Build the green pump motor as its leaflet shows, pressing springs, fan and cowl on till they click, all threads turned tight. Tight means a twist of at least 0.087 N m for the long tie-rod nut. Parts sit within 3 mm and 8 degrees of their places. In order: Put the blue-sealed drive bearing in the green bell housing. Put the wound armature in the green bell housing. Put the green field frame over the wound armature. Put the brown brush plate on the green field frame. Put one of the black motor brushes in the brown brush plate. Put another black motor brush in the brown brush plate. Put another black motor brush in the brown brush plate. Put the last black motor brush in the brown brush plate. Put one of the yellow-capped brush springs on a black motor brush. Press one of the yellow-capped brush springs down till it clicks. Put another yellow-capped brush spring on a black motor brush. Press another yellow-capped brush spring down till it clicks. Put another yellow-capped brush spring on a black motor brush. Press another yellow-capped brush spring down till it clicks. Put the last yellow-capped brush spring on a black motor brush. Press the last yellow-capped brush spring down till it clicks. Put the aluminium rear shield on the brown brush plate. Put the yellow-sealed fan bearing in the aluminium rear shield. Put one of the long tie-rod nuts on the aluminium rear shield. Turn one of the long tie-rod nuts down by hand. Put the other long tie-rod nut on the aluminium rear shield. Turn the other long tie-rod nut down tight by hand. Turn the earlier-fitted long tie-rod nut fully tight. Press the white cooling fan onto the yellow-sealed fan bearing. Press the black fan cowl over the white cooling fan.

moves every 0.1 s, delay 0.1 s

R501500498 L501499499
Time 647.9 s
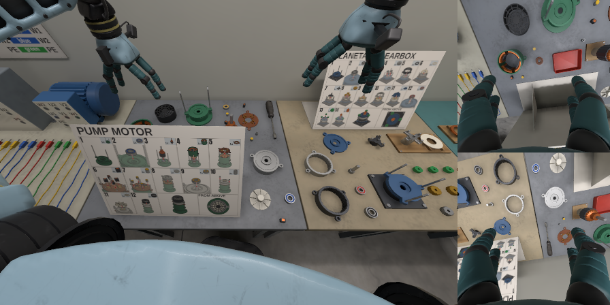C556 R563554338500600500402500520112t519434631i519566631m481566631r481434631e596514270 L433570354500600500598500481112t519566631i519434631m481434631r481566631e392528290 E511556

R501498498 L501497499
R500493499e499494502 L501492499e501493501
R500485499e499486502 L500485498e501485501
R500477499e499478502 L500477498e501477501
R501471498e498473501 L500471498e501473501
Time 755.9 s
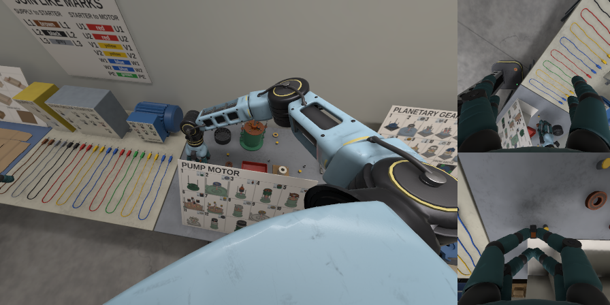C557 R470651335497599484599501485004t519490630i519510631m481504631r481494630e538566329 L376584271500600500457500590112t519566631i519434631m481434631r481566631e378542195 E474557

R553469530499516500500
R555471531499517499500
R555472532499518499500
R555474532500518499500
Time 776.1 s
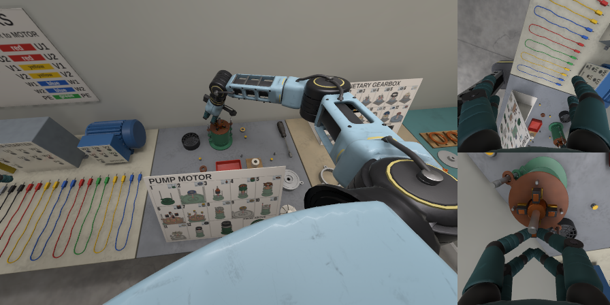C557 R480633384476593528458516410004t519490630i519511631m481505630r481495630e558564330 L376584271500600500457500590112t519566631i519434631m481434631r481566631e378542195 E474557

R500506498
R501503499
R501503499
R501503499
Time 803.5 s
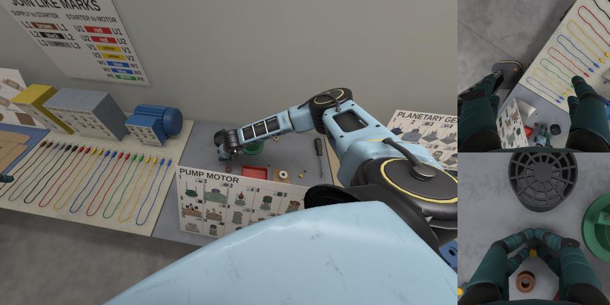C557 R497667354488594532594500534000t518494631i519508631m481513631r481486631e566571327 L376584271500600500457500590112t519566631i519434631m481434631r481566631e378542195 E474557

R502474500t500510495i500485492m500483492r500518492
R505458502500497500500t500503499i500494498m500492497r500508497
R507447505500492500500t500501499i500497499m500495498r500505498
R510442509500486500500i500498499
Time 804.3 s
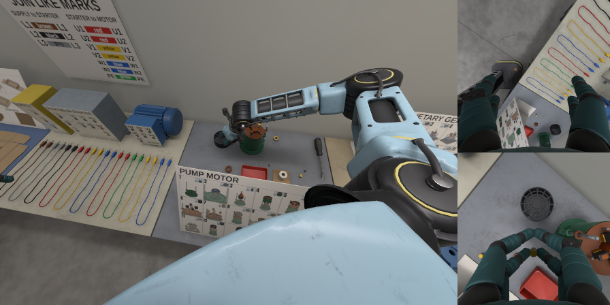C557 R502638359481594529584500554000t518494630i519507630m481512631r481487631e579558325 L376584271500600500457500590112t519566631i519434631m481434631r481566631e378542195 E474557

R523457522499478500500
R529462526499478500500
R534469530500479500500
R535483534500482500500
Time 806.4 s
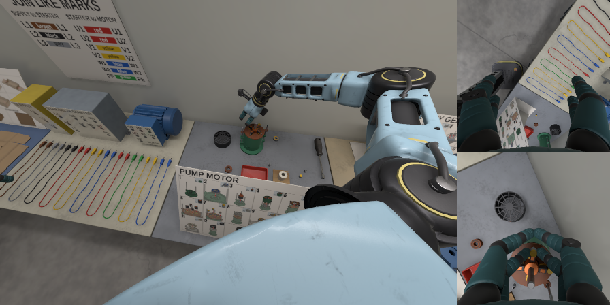C557 R520634381473594521555497584000t518494631i519507630m481512631r481487631e587555321 L375584271500600500457500590112t519566631i519434631m481434631r481566631e378542195 E474557

R501506499
R501506498
R501507498
R501506499
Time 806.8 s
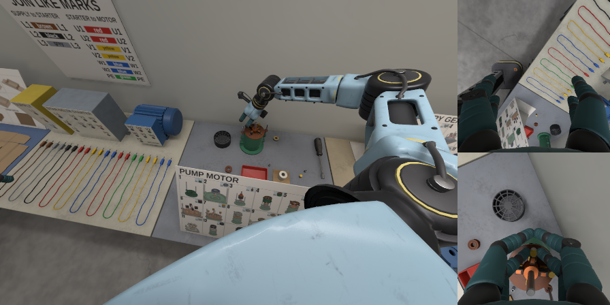C557 R520636381473594521555497584000t518494631i519507630m481512631r481487631e587556321 L376584271500600500457500590112t519566631i519434631m481434631r481566631e378542195 E474557

hold
hold
hold
Rr500506498
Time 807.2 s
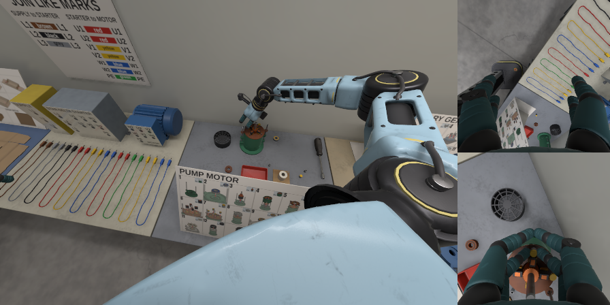C557 R520638381473594521555497584000t518494631i519507630m481512631r481487631e587556321 L375584271500600500457500590112t519566631i519434631m481434631r481566631e378542195 E474557

Rt500499500i500500499m500497499r500503499
Rt500493500i500506500m500502499r500499499
Rt500489500i500509501m500505500r500496500
Ri500509501m500505500r500495500
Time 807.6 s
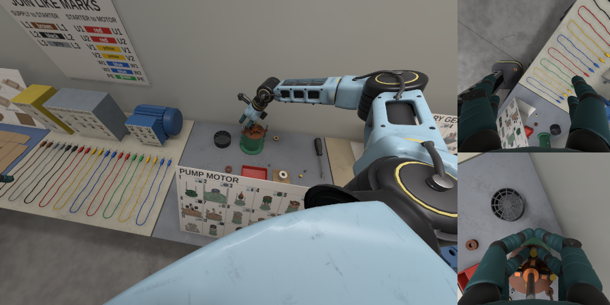C557 R520638381473594521555497584001t518492631i519509630m481513631r481487631e587556321 L375584271500600500457500590112t519566631i519434631m481434631r481566631e378542195 E474557

Rm500504500
Rm500502500r500498500
hold
R501498499
R501495499
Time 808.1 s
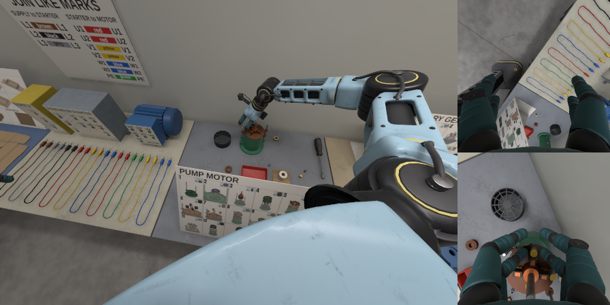C557 R520638381473594521555497584018t518483631i519517631m481517631r481482631e587556321 L375584271500600500457500590112t519566631i519434631m481434631r481566631e378542195 E474557

R501491499e501494500
R500489499
R500489499
R500492499
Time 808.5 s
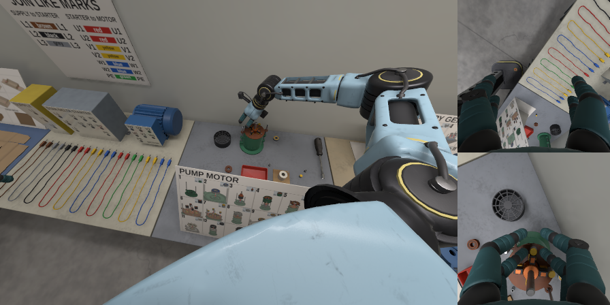C557 R520635381473594521555497584019t518483631i519518631m481517631r481482631e587555321 L375583271500600500457500590112t519566631i519434631m481434631r481566631e378542195 E474557

hold
R501498499
hold
hold
Rt500504500i500495500m500495500r500504500
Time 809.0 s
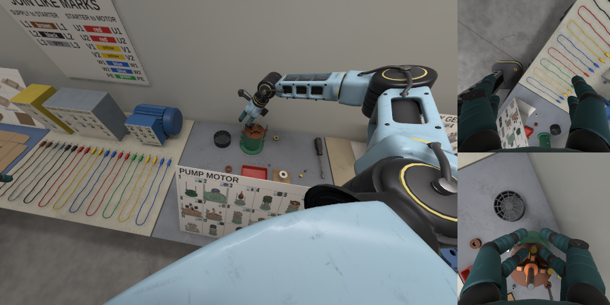C557 R520633381473594521555497584019t518483631i519518631m481517631r481482631e587554321 L375583271500600500457500590112t519566631i519434631m481434631r481566631e378542195 E474557

hold
Rt500504500i500495500r500504500
Rt500504500i500495500m500495500r500504500
Rt500504500i500495500m500495500r500504500
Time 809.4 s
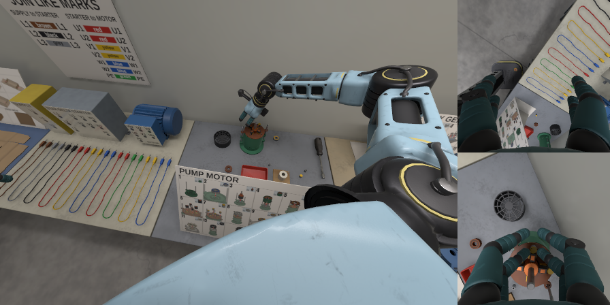C557 R520633381473594521555497584010t518487631i519513631m481513631r481486631e587554321 L375583271500600500457500590112t519566631i519434631m481434631r481566631e378542195 E474557

Rt500504500i500495500r500504500
Rt500504500i500495500m500495500r500504500
Rt500504500i500495500m500495500r500504500
Rt500504500r500504500
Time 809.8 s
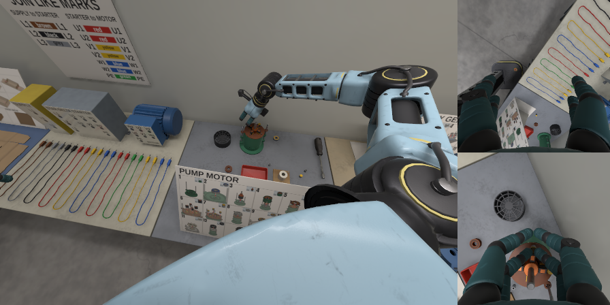C557 R520633381473594521555497584000t518492631i519507631m481507631r481491631e587554321 L375583271500600500457500590112t519566631i519434631m481434631r481566631e378542195 E474557

Rr500504500
R501500499t500503499i500494498m500496499r500504499
R501502499t500504498i500492496m500494497r500506497
R501503499i500492497m500493497
R500504499r500505498
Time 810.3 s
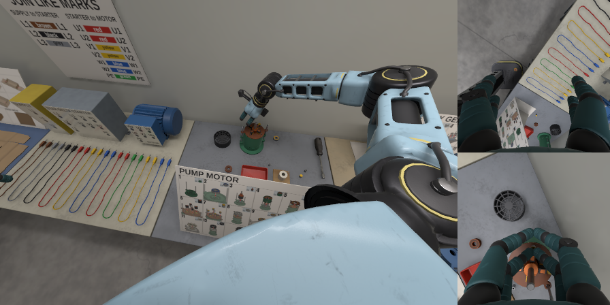C557 R520634381473594521555497584000t518494631i519506632m481505631r481493631e587554321 L375583271500600500457500590112t519566631i519434631m481434631r481566631e378542195 E474557

R500504499
Ri500494497
Rm500495498
Rt500503499
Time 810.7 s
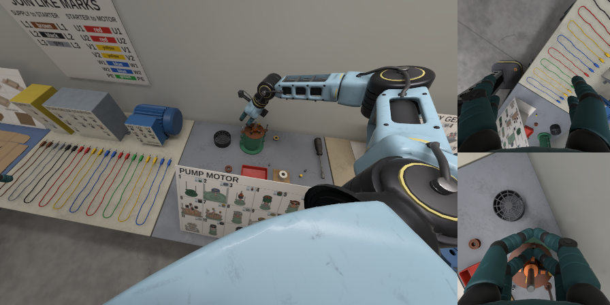C557 R520635382473594521555497584000t518494631i519506632m481505631r481493631e587554321 L375583271500600500457500590112t519566631i519434631m481434631r481566631e378542196 E474557

hold
Rr500504498
R501503499t500503498
R501507499i500495497
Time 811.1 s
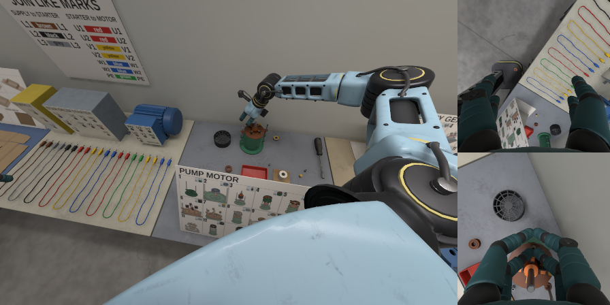C557 R520635382473594521555497584000t518493631i519506631m481505631r481493631e587554321 L375583271500600500457500590112t519566631i519434631m481434631r481566631e378542196 E474557

R501511499m500496498
R501514499
R501516499t500502499i500495498r500503499
Rr500503499
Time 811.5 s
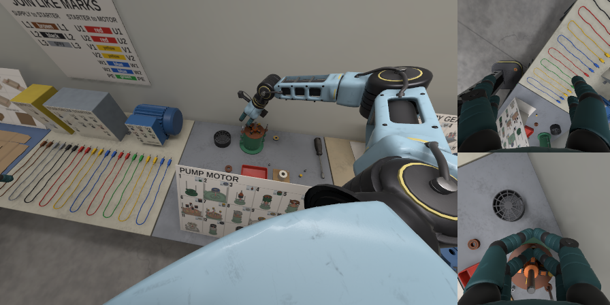C557 R520635382473594522555496584000t518493631i519506631m481506630r481493630e587555323 L375584271500600500457500590112t519566631i519434631m481434631r481566631e378542197 E474557

hold
R501510500
R501505499m500496499
R501502499i500496498r500502500
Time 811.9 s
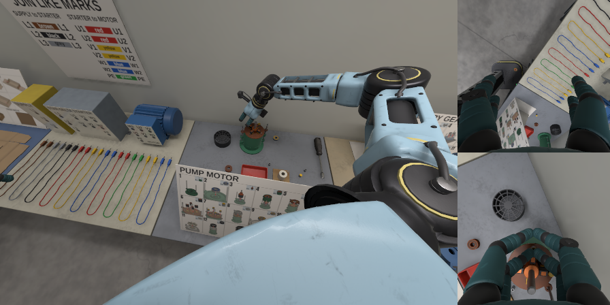C557 R520635382474594521555496584000t518493631i519506631m481506630r481493629e586555323 L375584271500600500457500590112t519566631i519434631m481434631r481566631e378542197 E474557

R501499499
R501498499
hold
R501499499t500502499
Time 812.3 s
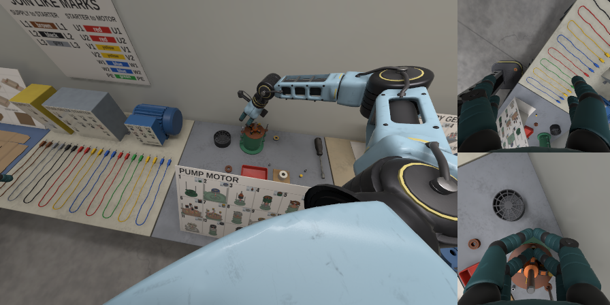C557 R520635381474594521555497584000t518493631i519506631m481506630r481493630e587555321 L375583271500600500457500590112t519566631i519434631m481434631r481566631e378542196 E474557

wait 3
Rt500500499i500498498m500498499r500502499
Rt500495500i500505500m500505500r500496500
Rt500489501i500512501m500512501r500490501
Rt500489501i500513501m500513501r500489501
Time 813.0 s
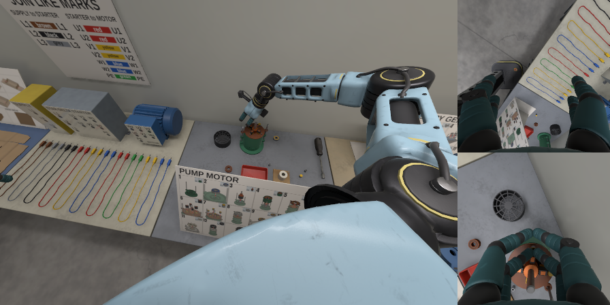C557 R520635381473594521555497584000t518491630i519507630m481507630r481492630e587555321 L375583271500600500457500590112t519566631i519434631m481434631r481566631e378542195 E474557

hold
Rr500496500
R501497499t501500500i500501500m500501500r500499500
R501492499t500501500
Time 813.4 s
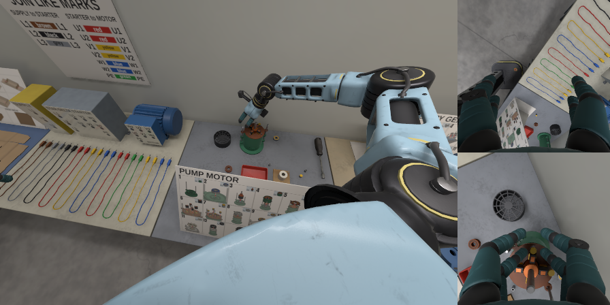C557 R520635381473594521555497584022t518481631i519519631m481519631r481481631e587555321 L375583271500600500457500590112t519566631i519434631m481434631r481566631e378542195 E474557

R500484499
R500475499
R500470499t500501500i500499500m500499500r500501500
R501469499
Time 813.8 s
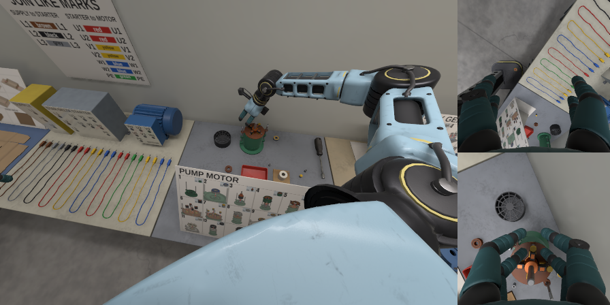C557 R520630381473594521555497584021t518482631i519519631m481519631r481481631e588553320 L375583271500600500457500590112t519566631i519434631m481434631r481566631e378542195 E474557

R500475499
R501485499
hold
hold
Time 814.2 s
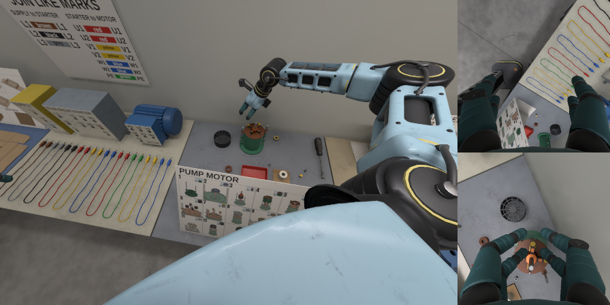C557 R520622381473594521555497584020t518482631i519518631m481518631r481482631e590551319 L375583271500600500457500590112t519566631i519434631m481434631r481566631e378542195 E474557

hold
R493494489500500499500t500497500i500503500m500503500r500497500
R485489478499501498500
R475490462497505496500m500502500e493493504
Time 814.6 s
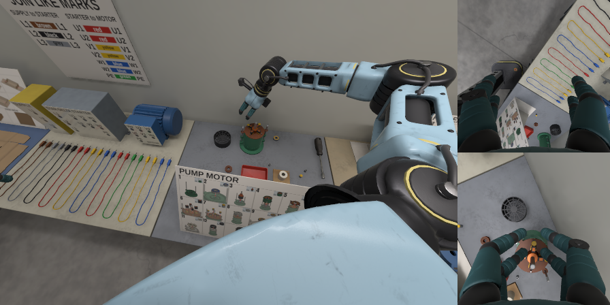C557 R519620379474594521555497584022t518481631i519519631m481519631r481481631e590551319 L375583271500600500457500590112t519566631i519434631m481434631r481566631e378542195 E474557

R469497451495509493500e484492510
R466506445492513490500e473492516
R466513445490515488500e466496519
R468517448488516488500
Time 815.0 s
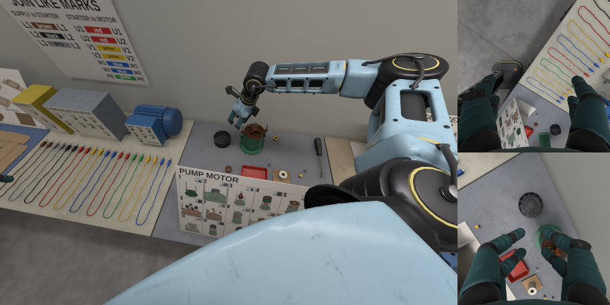C557 R508620364484597517563497577025t518479631i519521631m481520631r481479631e586549322 L375584271500600500457500590112t519566631i519434631m481434631r481566631e378542196 E474557

R470520452487516488500
R471522455486516489500
R472524457486516489500
R472527458485517490500
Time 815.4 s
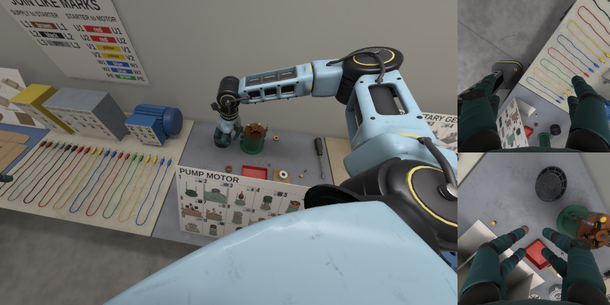C557 R498627347500600503577498564025t518479631i519521631m481520631r481479631e572549328 L376583271500600500457500590112t519566631i519434631m481434631r481566631e378542195 E474557

R471529460485517491500
R470533461485516492500
R469537461485516493500
R468541463486515495500
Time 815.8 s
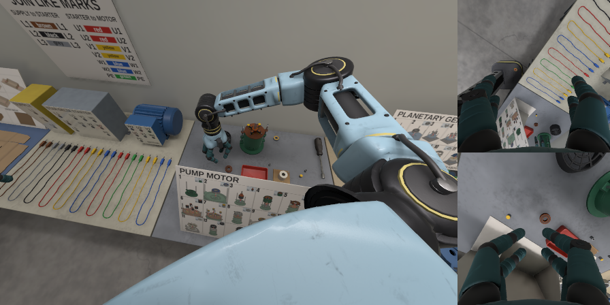C557 R488638333510598485588498548025t518479631i519521631m481520631r481479631e556556331 L376584271500600500457500590112t519566631i519434631m481434631r481566631e378542195 E474557

R469542466487513496500
R474538473491509498500
R481530481495505499500
R490519489498503500500
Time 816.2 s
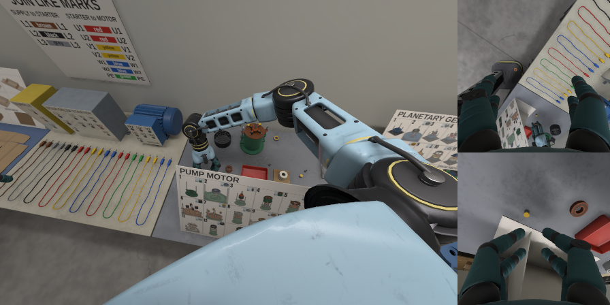C557 R477653321513594468594499535025t518479631i519521631m481520631r481479631e539569328 L376584271500600500457500590112t519566631i519434631m481434631r481566631e378542195 E474557

hold
R500502499
hold
hold
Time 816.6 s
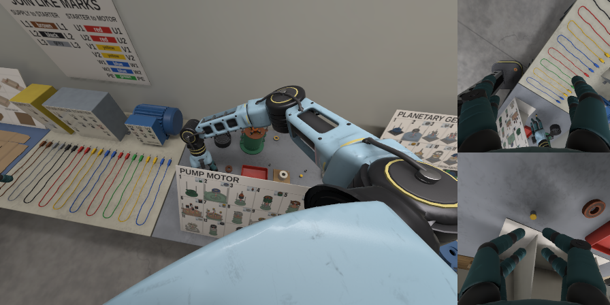C557 R476655320512594468594499534025t518479631i519521631m481520631r481479631e537570327 L376583271500600500457500590112t519566631i519434631m481434631r481566631e378542195 E474557

hold
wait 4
R502512500
R502524500
R502531499
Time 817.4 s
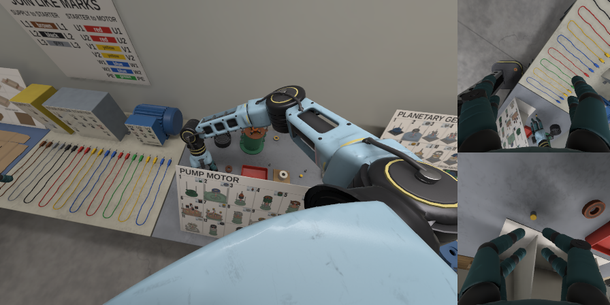C557 R475656321512594468594500534025t518479631i519521631m481520631r481479631e537571327 L376584271500600500457500590112t519566631i519434631m481434631r481566631e378542195 E474557

R501528499
R501518499
hold
R502502500
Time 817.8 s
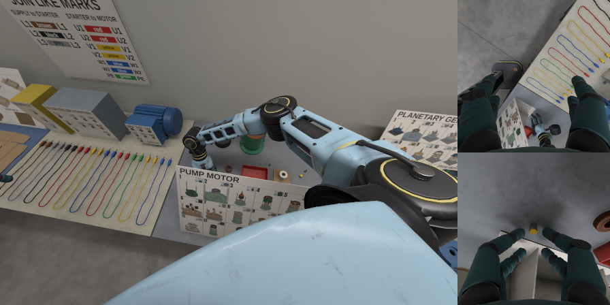C557 R476666320512594467594500534025t518479631i519521631m481520631r481479631e535576324 L376584271500600500457500590112t519566631i519434631m481434631r481566631e378542195 E474557

hold
hold
hold
Rt500505500i500494500m500495500r500505500
hold
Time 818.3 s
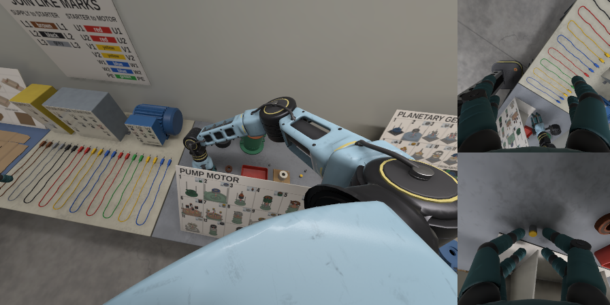C557 R476666321512594468594500534025t518479631i519521631m481520631r481479631e534576324 L376584271500600500457500590112t519566631i519434631m481434631r481566631e378542195 E474557

Rt500505500i500494500m500495500r500505500
Rt500505500i500494500m500495500r500505500
Rt500505500i500494500m500495500r500505500
Rt500505500i500494500m500495500r500505500
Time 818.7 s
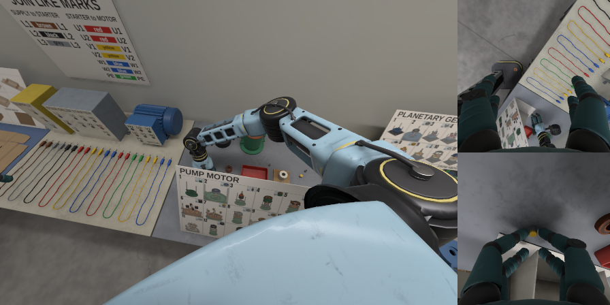C557 R476666321512594468594500534013t518485631i519514631m481515631r481485631e534576324 L376584271500600500457500590112t519566631i519434631m481434631r481566631e378542195 E474557

Rt500500499i500499500m500495500r500505500
Rt500500499m500495500r500505500
Rm500495500r500505500
Ri500499499m500495500r500505500
